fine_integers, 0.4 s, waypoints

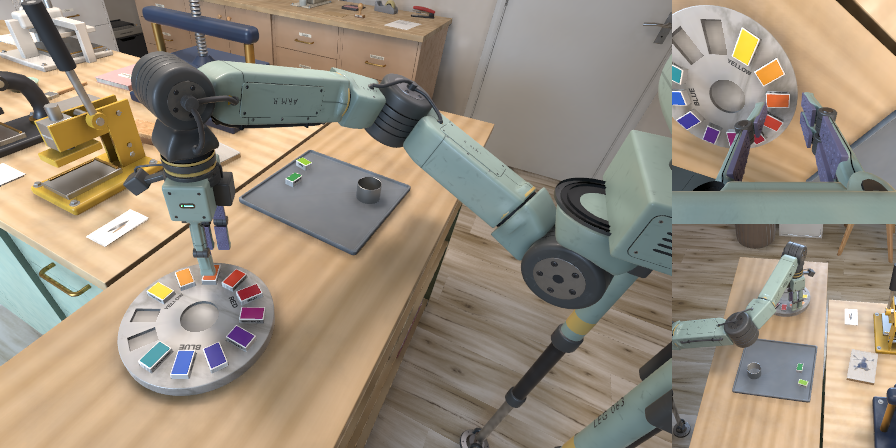R 715 243 64, 0 0 -100, 50 -87 0, 44. Base. Camera 382 518 466, 32 -69 -64, -89 -46 5
71525,24279,6442,-30331,-8121,-17,4362,0,0,0

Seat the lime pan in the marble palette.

73843,10358,6869,-29014,-12163,-1,4363,-5,5,-2
